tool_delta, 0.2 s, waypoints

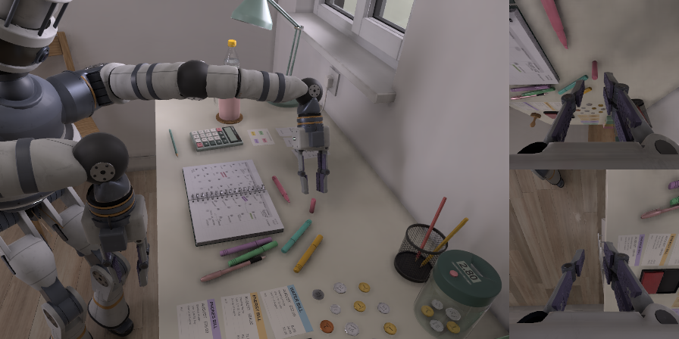R -189 508 391, 0 100 0, 98 0 18, 32. L 172 559 705, 11 87 -48, 97 0 23, 32. Camera 635, 3 59 81, 100 -4 0

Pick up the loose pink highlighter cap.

R500500500 L502501507500500500500
